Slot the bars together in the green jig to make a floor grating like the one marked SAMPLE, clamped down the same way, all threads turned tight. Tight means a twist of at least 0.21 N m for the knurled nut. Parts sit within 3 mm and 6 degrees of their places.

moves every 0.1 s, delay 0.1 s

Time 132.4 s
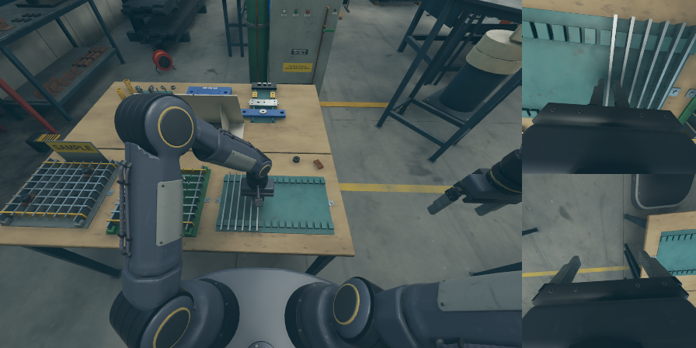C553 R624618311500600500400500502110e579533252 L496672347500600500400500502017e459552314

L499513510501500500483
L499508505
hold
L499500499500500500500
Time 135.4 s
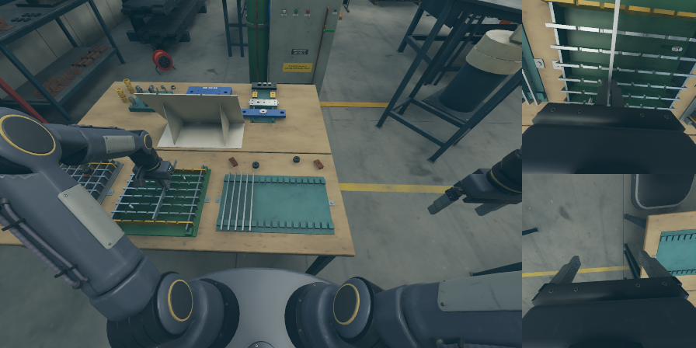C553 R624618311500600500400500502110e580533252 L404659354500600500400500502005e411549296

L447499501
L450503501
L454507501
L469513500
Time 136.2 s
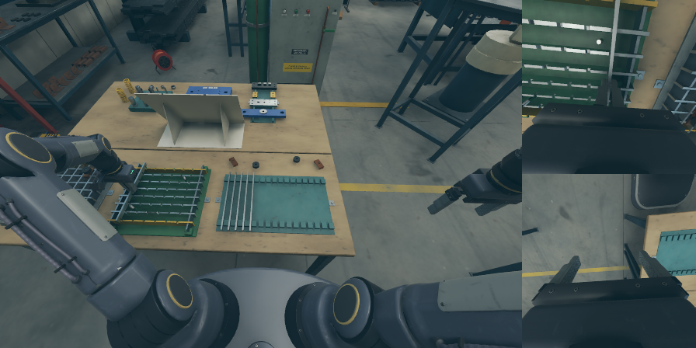C553 R624618311500600500400500502110e580533252 L375666355500600500400500502005e401559298

hold
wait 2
L501499499
L502499499
hold
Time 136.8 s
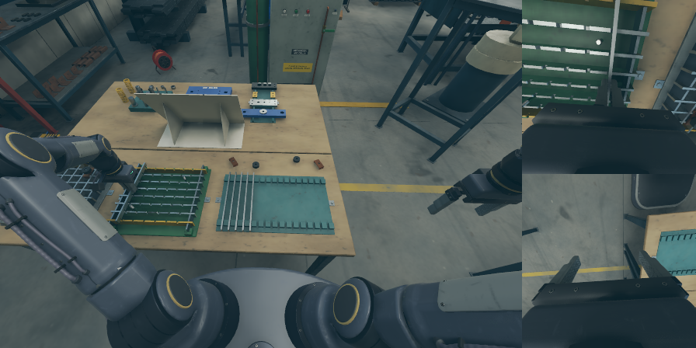C553 R624618311500600500400500502110e580533252 L375666355500600500400500502005e401559299

hold
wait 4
L500503500
L500508500
L500510499
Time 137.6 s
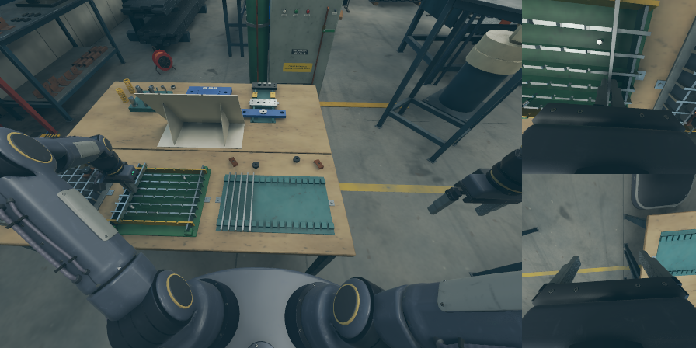C553 R624618311500600500400500502110e580533252 L375668355500600500400500502005e401560299

L500508499
L500507499
L500507499
L500504499
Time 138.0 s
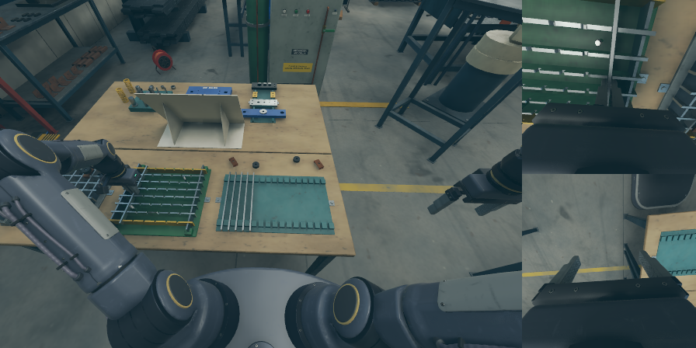C553 R624618311500600500400500502110e580533252 L375671355500600500400500502005e400562301

L500501499
hold
hold
L500502499500500500512
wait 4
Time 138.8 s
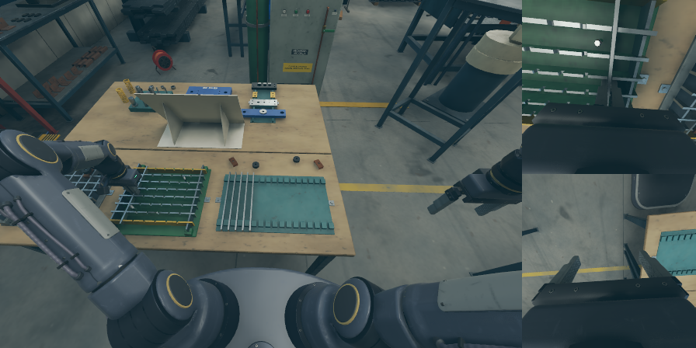C553 R624618311500600500400500502110e579533252 L375672355500600500400500502009e400562301

hold
hold
hold
hold
L501486499
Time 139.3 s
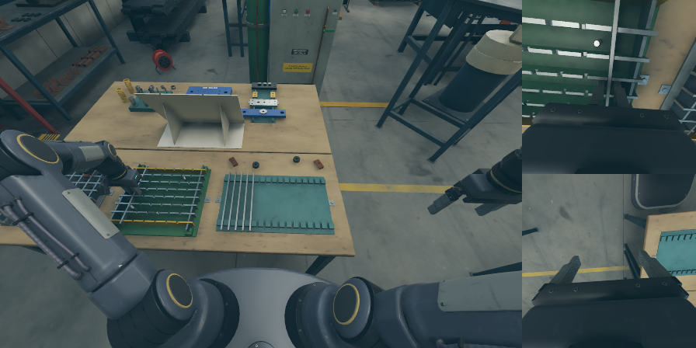C553 R624618311500600500400500502110e580533252 L375672355500600500400500502017e400562301

L505473499
L520471497
L536478494
L547487493
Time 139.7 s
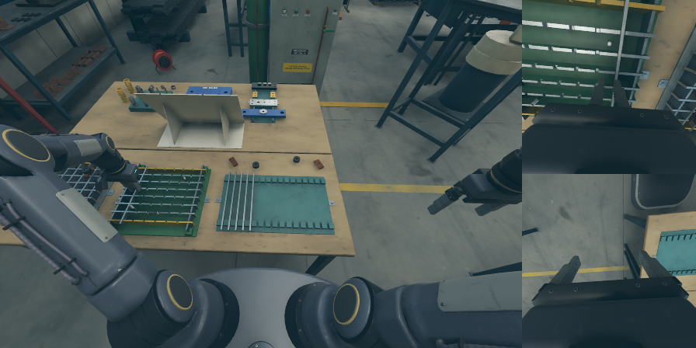C553 R624618311500600500400500502110e580533252 L383662354500600500400500502017e405554297

L552494493
L555499492
L553500492
L554500492
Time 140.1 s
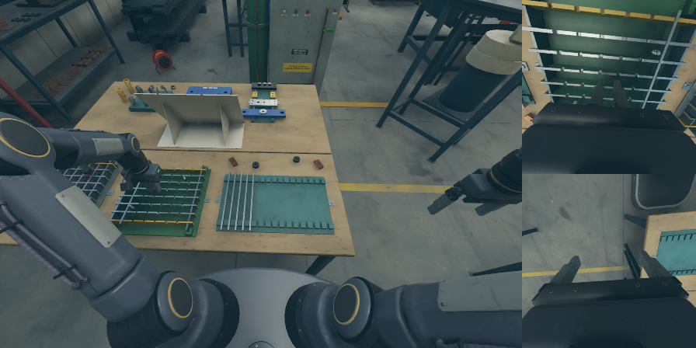C553 R624618311500600500400500502110e580533252 L406661351499600500400499502017e413548295

L554499492
L555499491
L554499492e515495503
L553499492
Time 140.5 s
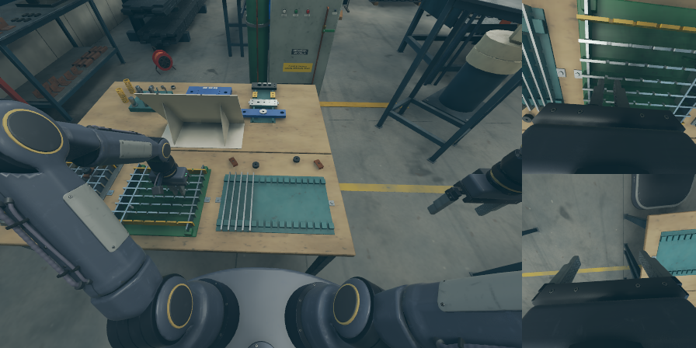C553 R624618311500600500400500502110e579533252 L427661349499600500400499502017e419545296

L554500492
L553500492
L553499492
L554499492
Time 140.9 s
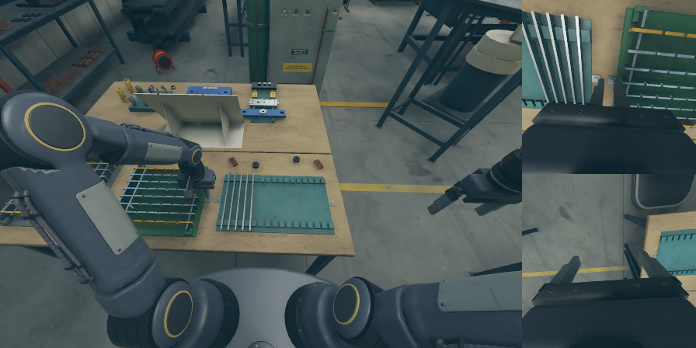C553 R624618311500600500400500502110e579533252 L453661345499600500400499502017e430543299

L553499492
L554500492
L553500492
L548504493
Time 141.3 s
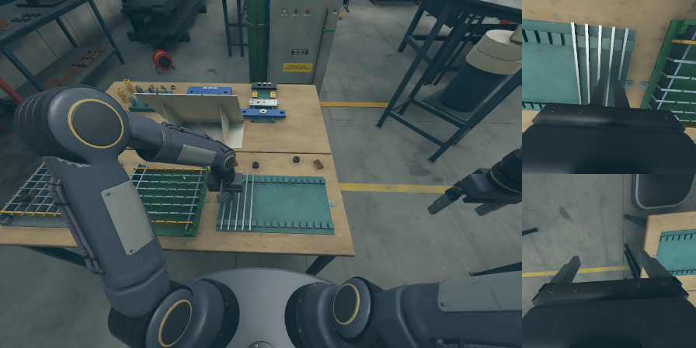C553 R624618311500600500400500502110e579533252 L473661343499600500400499502017e439543303

L542508493
L528514496
L515517497
L505512499
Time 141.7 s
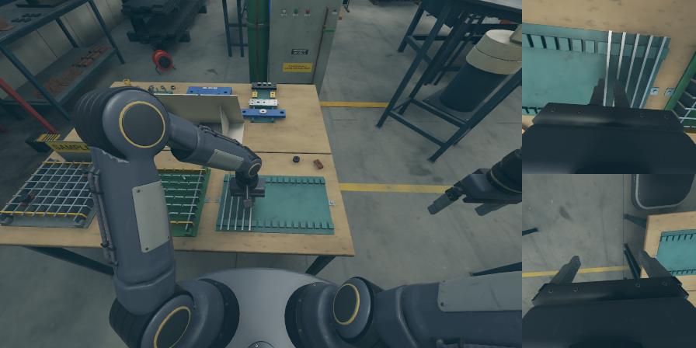C553 R623618311500600500400500502110e579533252 L489666341499600500400499502017e453546309

hold
hold
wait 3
L498500499
hold
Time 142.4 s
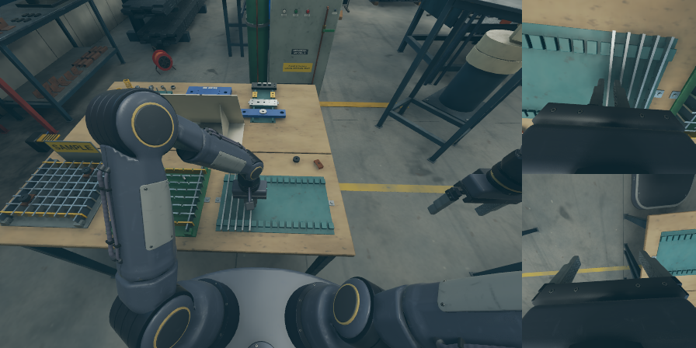C553 R624618311500600500400500502110e579533252 L490667341500600500400500502017e453547309

hold
hold
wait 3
L499505508
L500512517
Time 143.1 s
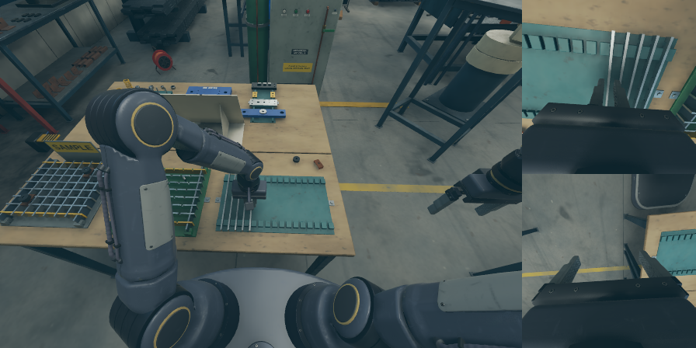C553 R624618311500600500400500502110e579533252 L489668343500600500400500502017e454548310

L500517521
L499517520
L499515515
L499513510501500500483
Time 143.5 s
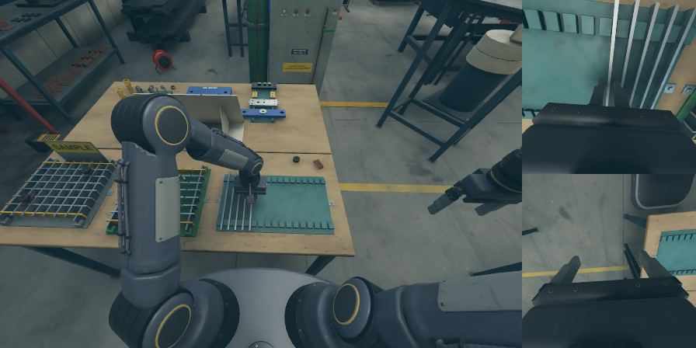C553 R624618311500600500400500502110e579533252 L489675350500600499400500502017e455553316

L500507505
L500503501
hold
hold
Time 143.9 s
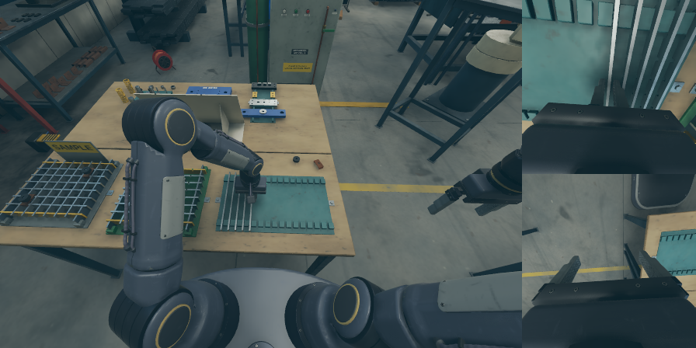C553 R624618311500600500400500502110e579533252 L490678352500600500400500502005e457556319

hold
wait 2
L499486499
L498473499
L495462499
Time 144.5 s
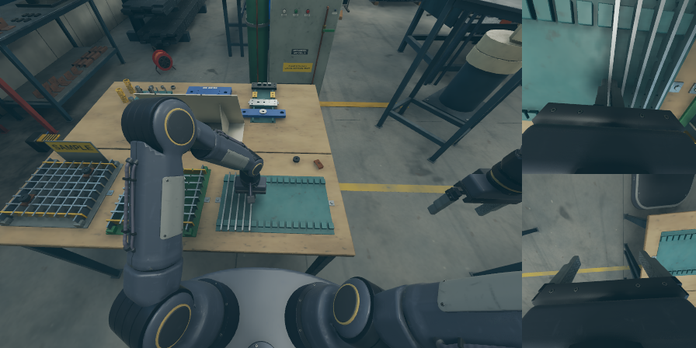C554 R624618311500600500400500502110e579533252 L490676352500600500400500502005e456555318

L487459500
L471467501
L456482500
L447493501e464495489
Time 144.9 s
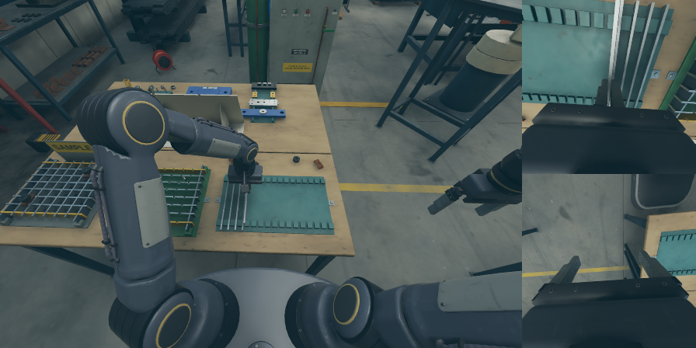C553 R623618311500600500400500502110e579533252 L484661352500600501400500502005e448547309

L446497501e466497491
L446499501e470498490
L447499500e474499489
L446499501e475500489
